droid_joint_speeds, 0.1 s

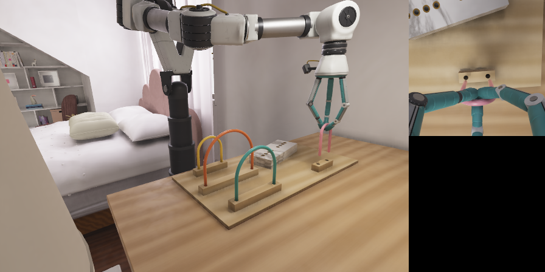R joints 72 1 -77 60 68 -92 10, 669 66 963, 0 0 -100, 69 73 0, 0, tips 0 -4 200, 5 4 200, -5 4 200. Torso joints 482. Camera 906 -624 1135, -73 63 -28, 66 75 -4

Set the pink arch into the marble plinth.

[0.01, 0.12, 0.06, 0.32, 0.02, -0.15, 0.17, 1.00, 0.000, 0.000, 0.000, 0.000, 0.000, 0.000, 0.000, 0.000, 0.000, 0.000]
